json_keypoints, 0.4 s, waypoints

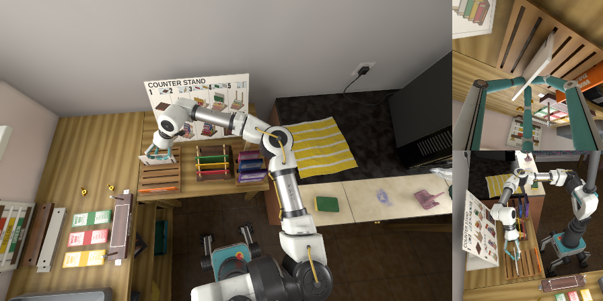R 642 236 103, -3 51 -86, -98 14 12, 10, tips 0 -12 199, 10 6 200, -9 6 200. Camera 289 -16 890, 36 -8 -93, -23 -97 0
{"arm": {"points": [645.7, 175.2, 206.5, 656.4, 234.2, 101.5, 627.1, 238.3, 105.1], "thumb": [0.0, -11.9, 199.4], "index": [9.9, 5.6, 199.6], "middle": [-9.0, 5.6, 199.7]}}

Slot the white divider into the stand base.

{"arm": {"points": [644.8, 176.2, 207.2, 651.7, 235.6, 102.7, 632.0, 238.3, 104.9], "thumb": [0.0, -5.4, 198.0], "index": [2.3, 1.1, 197.2], "middle": [-2.5, 1.0, 197.4]}}
